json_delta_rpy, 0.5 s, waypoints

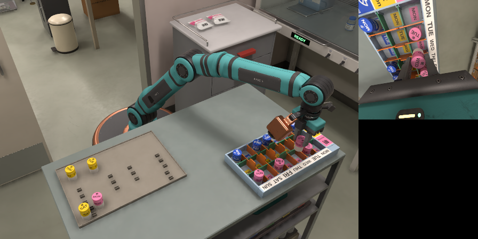R 956 153 1000, -1 0 -100, 99 -11 -1, 33. Base. Camera 1381 -733 1869, -60 46 -65, 62 79 -2

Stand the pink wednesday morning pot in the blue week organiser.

{"arm": {"position": {"x": 3.7, "y": 1.6, "z": -1.3}, "rotation": {"roll": 0.3, "pitch": -0.2, "yaw": 0.0}, "grip": 0.25}}
